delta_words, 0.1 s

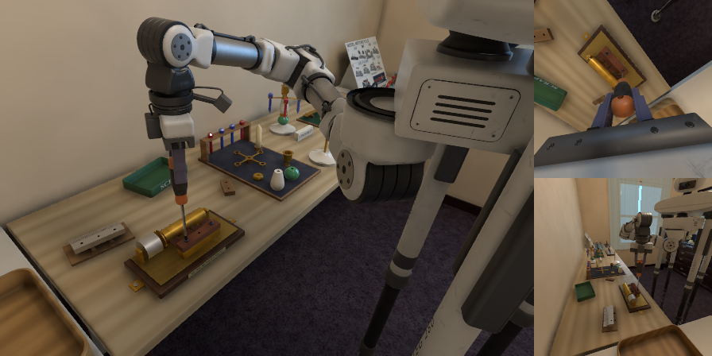R -151 313 505, -2 100 -1, 39 0 -92, 31. Base. Camera 1348, 2 54 84, 100 -5 0

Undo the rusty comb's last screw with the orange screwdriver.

R up 5 cw 11 close 30 B500500500
